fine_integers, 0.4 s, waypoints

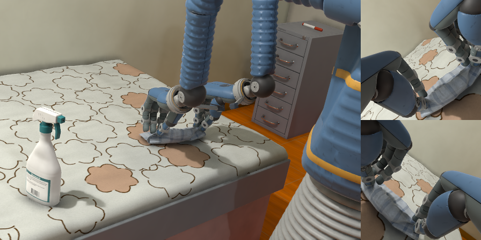R 627 -206 508, 27 -13 -95, 93 -21 29, 0, tips 26 59 200, 38 80 200, 8 78 198, -22 81 194. L 702 -46 508, 28 -12 -95, -75 59 -30, 0, tips 28 -68 197, 37 -92 199, 6 -82 200, -22 -82 194. Camera -131 1452 1303, 41 -82 -40, -85 -50 14
62743,-20568,50782,22484,17709,1928,0,2646,5877,19996,3828,7968,19964,790,7774,19829,-2179,8070,19390,70241,-4588,50832,-12971,26198,-3527,0,2809,-6824,19742,3712,-9199,19862,647,-8159,19972,-2183,-8191,19383

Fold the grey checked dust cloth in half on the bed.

58367,-18407,48482,21641,17004,2583,0,2912,9419,18709,3624,6459,19290,826,7240,19528,-2180,8065,19392,65949,-2504,48501,-12553,25520,-4779,0,2926,-9345,18746,3595,-8011,19431,763,-7229,19518,-2185,-8187,19385
